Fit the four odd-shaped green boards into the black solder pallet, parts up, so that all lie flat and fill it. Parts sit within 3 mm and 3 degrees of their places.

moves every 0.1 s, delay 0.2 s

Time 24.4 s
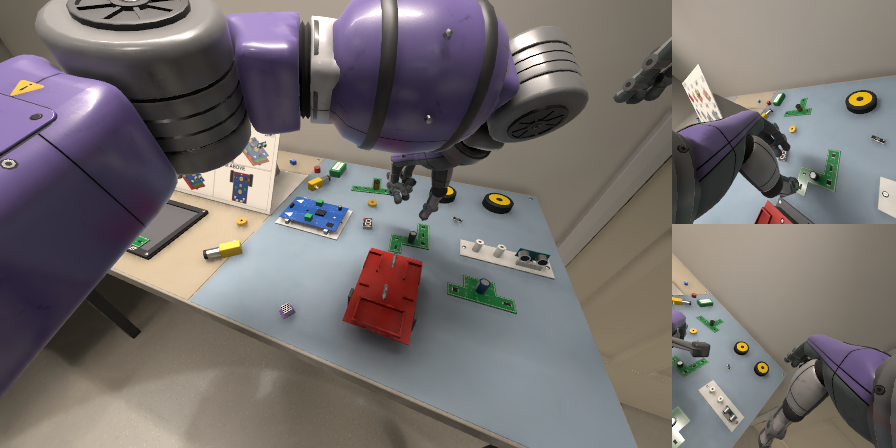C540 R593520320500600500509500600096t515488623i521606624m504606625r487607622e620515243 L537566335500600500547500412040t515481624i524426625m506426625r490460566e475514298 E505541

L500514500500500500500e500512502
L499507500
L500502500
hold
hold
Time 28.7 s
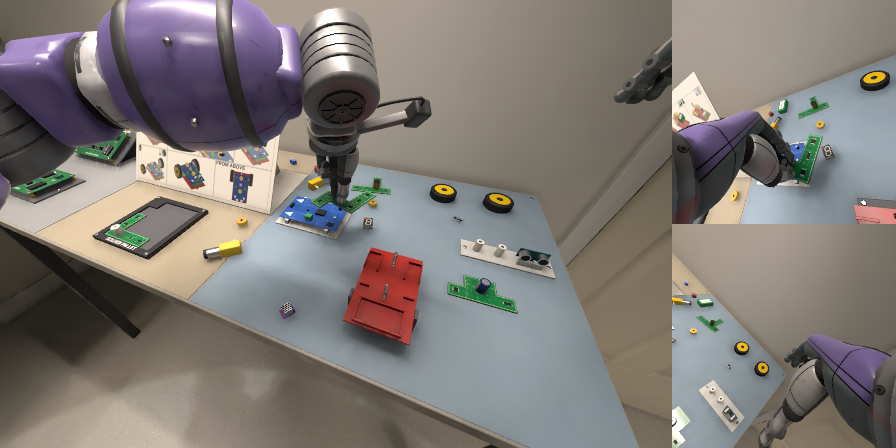C541 R593519320500600500509500600096t515488623i521606624m504606625r487607622e620515243 L496559340500600501502501400007t516466625i524444626m506444625r490459561e419517294 E505541

L431500508500522500500
L432501508499521500500
L433500507499521500500
L433499507500521500500t500495498
L432500508500521500500e478507470
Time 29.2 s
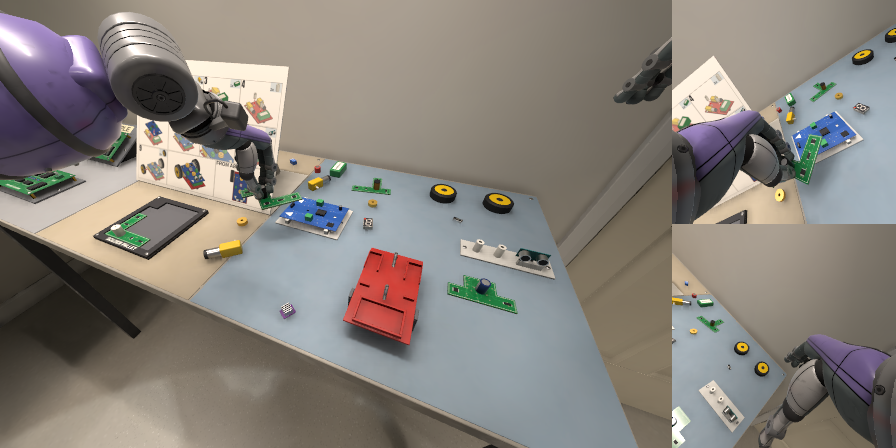C540 R593519320500600500509500600096t515488623i521606624m504606625r487607622e620515243 L461559343501600500465500406007t516466625i524444626m506444625r490459561e391525273 E505541

L433500508500521500500e485504478
L433500508500522500500e492503487
L433501507500522501500
L432501507501522501500
L436504507500521501500
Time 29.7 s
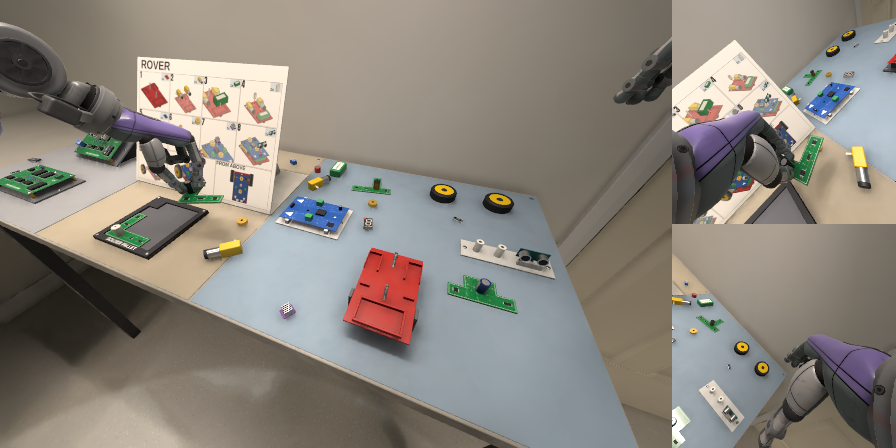C540 R593519320500600500509500600096t515488623i521606624m504606625r487607622e620515243 L426559347502600499433501426007t515465624i524444626m506444625r490459561e384528263 E505541

L450517506500517500500
L465530504500512500500
L481533502500507501500
L493525501
L499514501
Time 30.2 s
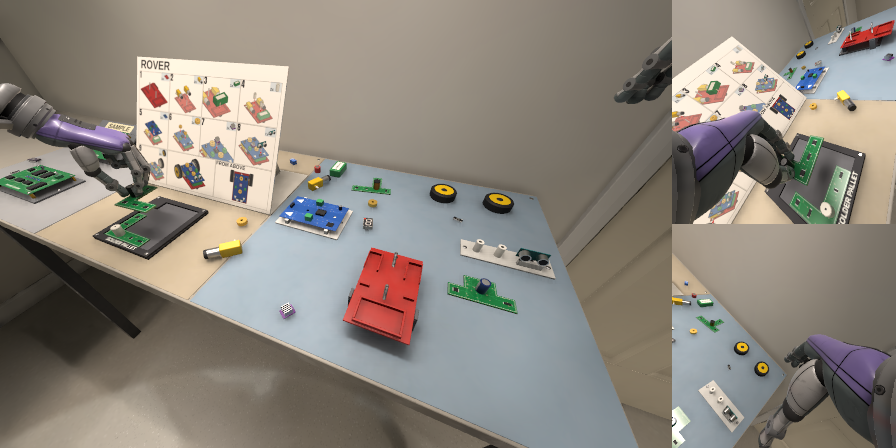C541 R593519320500600500509500600096t515488623i521606624m504606625r487607622e620515243 L400568350503600499415502448007t515466624i524444626m506444625r490459561e388531270 E505541

L500506500
L501502500
hold
L500500500
hold
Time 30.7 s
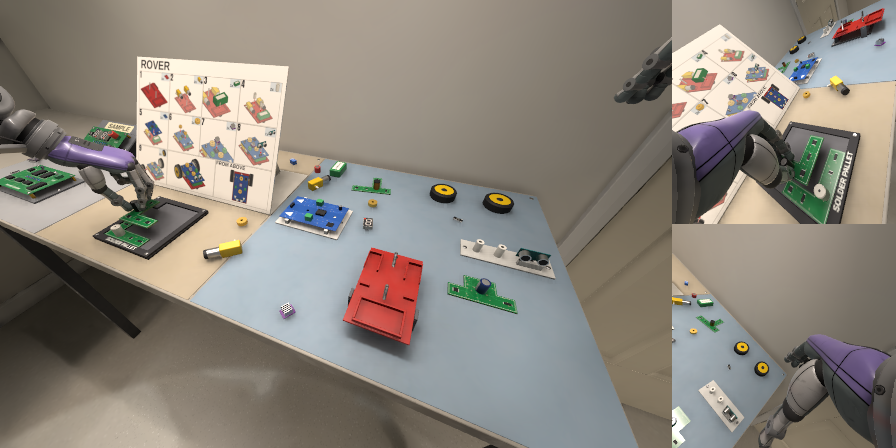C540 R593519320500600500509500600096t515488623i521606624m504606625r487607622e620515243 L399573350502600499414501449007t515465624i524444626m506444625r490459561e388533270 E505541

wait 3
L499503500500502499500
L498507500501503497500
L498511500501503497500
L499513500e500500502
L500511500e500500501
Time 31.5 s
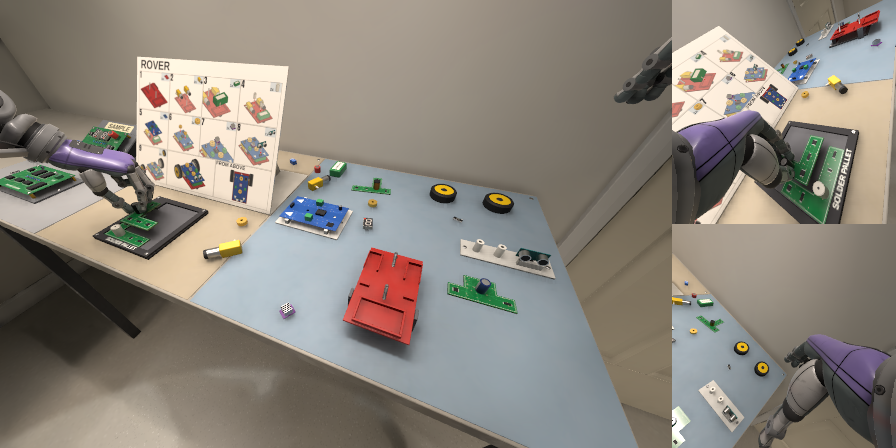C540 R593519320500600500509500600096t515488623i521606624m504606625r487607622e620515243 L399575350505600500413504452007t515465624i524444626m506444625r490459561e389534270 E505541

L500507500500500500500
L500505500t502495499m500502499
L500504500
L500502500
hold
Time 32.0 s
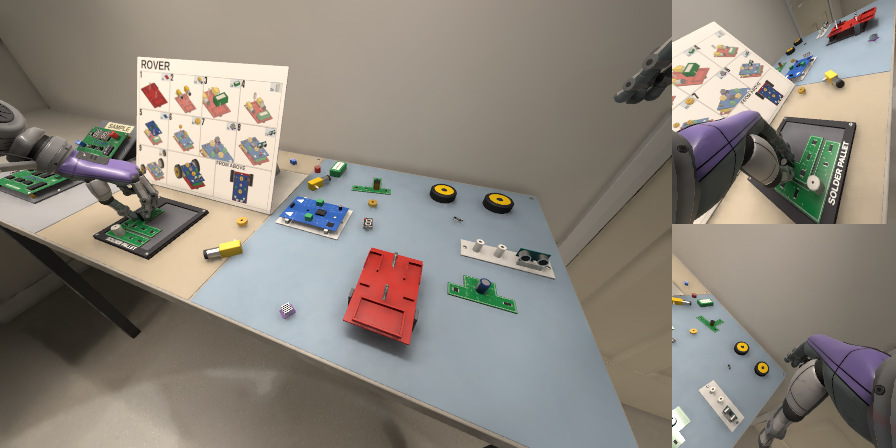C540 R593519320500600500509500600096t515488623i521606624m504606625r487607622e620515243 L399579350505600500412504452007t515466624i524444626m506444625r490459561e389534270 E505541

L499501500
hold
L499501500
hold
hold
hold
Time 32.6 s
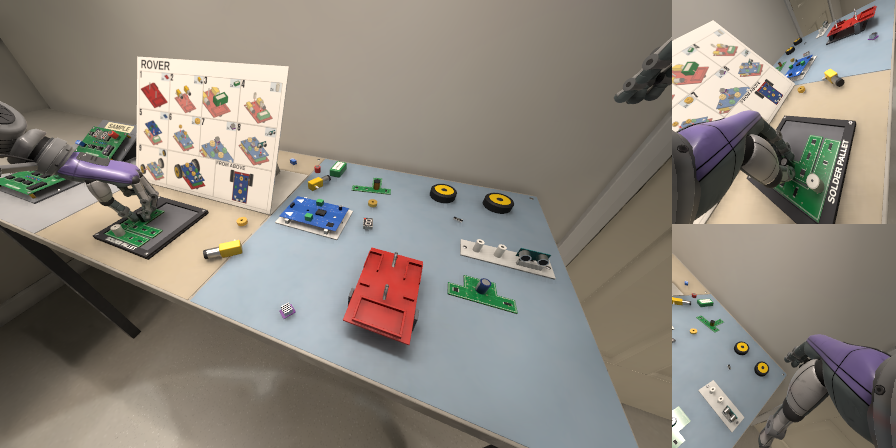C540 R593519320500600500509500600096t515488623i521606624m504606625r487607622e620515243 L398580350505600500412504452007t516466624i524444626m506444625r490459561e389534271 E505541

hold
L500500500500502500500
hold
L499500500500502500500
L499500499500502500500
hold
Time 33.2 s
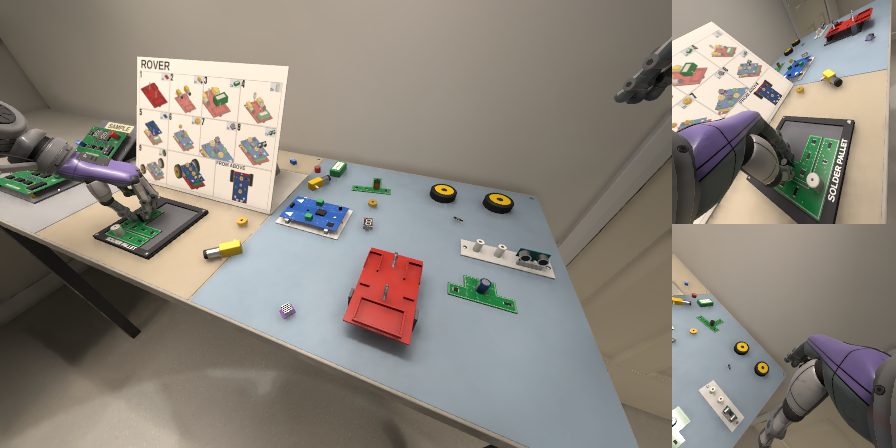C540 R593519320500600500509500600096t515488623i521606624m504606625r487607622e620515243 L398580350505600500411504454007t516466624i524444626m506444625r490459561e389534271 E505541

L500500500
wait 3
Lt500497500i500501500m500501500
Lt500499500i500501500m500501500
Lt500501500i500499500m500499500
Lt500502500i500498500m500498500
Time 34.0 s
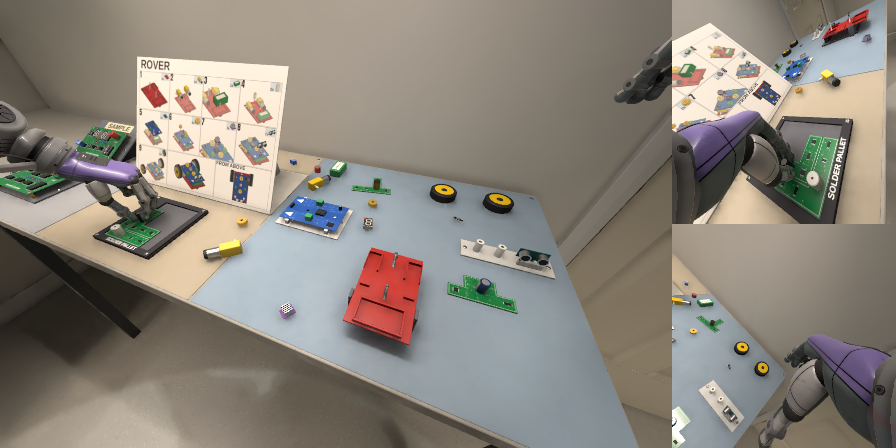C540 R593519320500600500509500600096t515488623i521606624m504606625r487607622e620515243 L398580350505600500411504455007t515466625i524443626m506444625r490459561e390534272 E505541

Lt500503500i500497500m500497500
Lt500503500i500497500m500497500
Lt500508500i500491500m500491500r500500502
Lt500505500r500501503
Lr500501504
Li499498499
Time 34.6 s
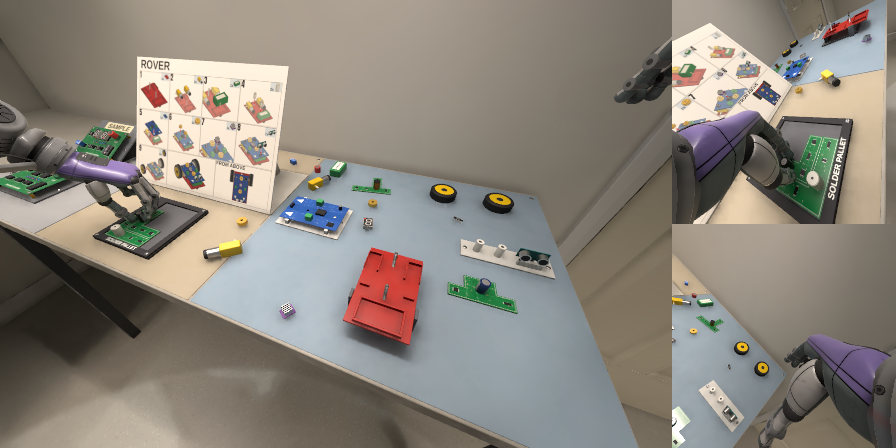C540 R593519320500600500509500600096t515488623i521606624m504606625r487607622e620515243 L398580350505600500411504455021t515472625i524436626m506437625r490459562e390534272 E505541

Lm500499500
hold
hold
hold
L500486500r500500501
L500470499
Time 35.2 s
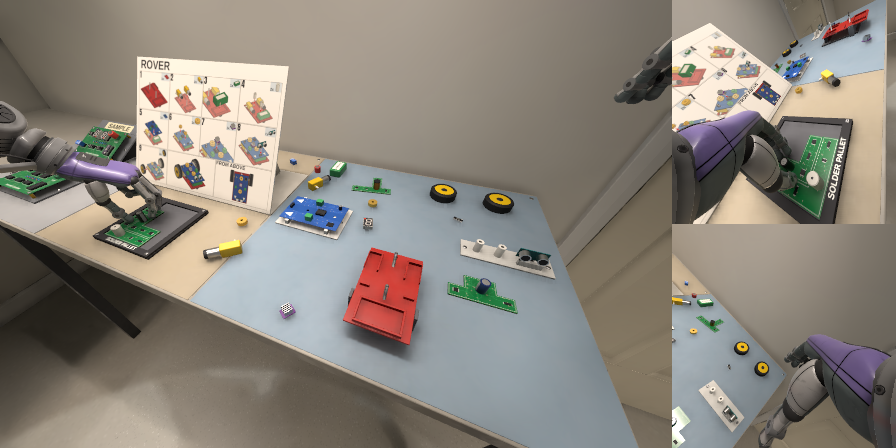C540 R593519320500600500509500600096t515488623i521606624m504606625r487607622e620515243 L398580350505600500411504455026t515474625i523433625m506433625r490460565e390534272 E505541

L504456497
L509453491500498500500
L519459481500495501500
L529466470500493502500
L537474462500491502500
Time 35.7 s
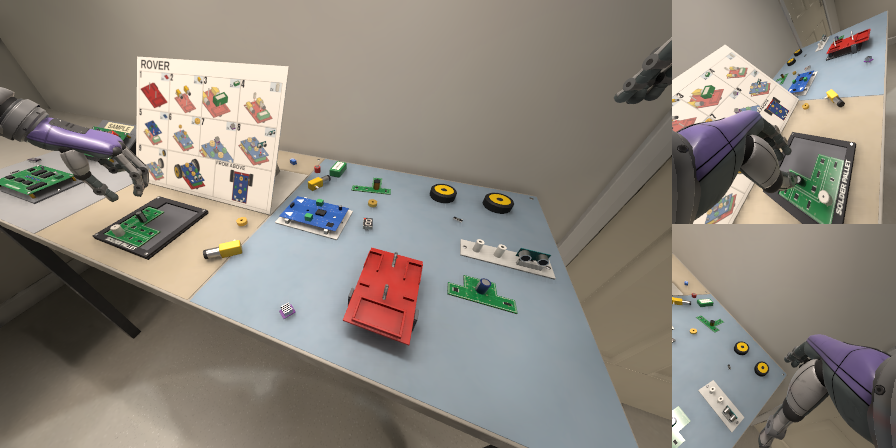C541 R593519320500600500509500600096t515488623i521606624m504606625r487607622e620515243 L402560346504600500412504453026t515474625i523433625m506433625r490460566e386529267 E505541

L541476458500490501500
L540479459499490501500
L538481462499491501500
L530486471499493500500
L521490479500495500500
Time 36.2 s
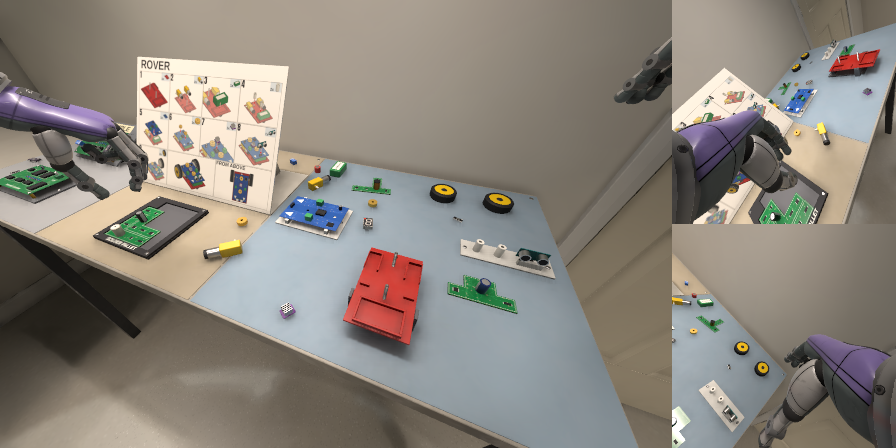C540 R593519320500600500509500600096t515488623i521606624m504606625r487607622e620515243 L421548326500600500421500439026t515474625i523433625m506433625r490460566e378528249 E505541

L511495489
hold
hold
hold
B500500498
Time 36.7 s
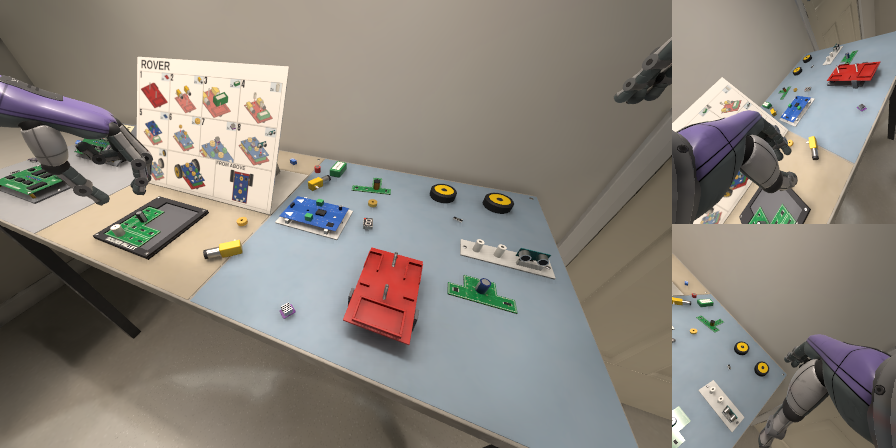C540 R593519320500600500509500600096t515488623i521606624m504606625r487607622e620515243 L427546320500600501424500435026t515474625i523433625m506433625r490460566e377528246 E505541

B501500488
L500500500 B502500473
B502500457
B503500444
B504499434
